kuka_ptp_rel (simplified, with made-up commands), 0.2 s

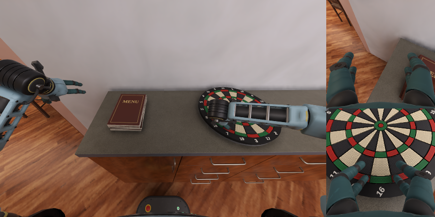R joints 97 56 -113 120 -131 93 32, 485 -313 57, 39 -51 -77, -80 -60 0, 65, tips 19 -41 131, 19 41 131, -19 38 131, -19 -37 131. L joints 24 62 0 122 -140 99 -41, 510 435 218, 61 35 -71, 50 -87 0, 112, tips 19 66 131, 19 -66 131, -19 -66 131, -19 66 131. Torso joints 743. Base. Head 0 47. Camera 133 1 523, 68 0 -73, 0 -100 0

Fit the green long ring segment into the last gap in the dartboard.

R: GRIP(65.8)
R: SET_ring({ring_x 0.0, ring_y -3.1, ring_z 0.1})
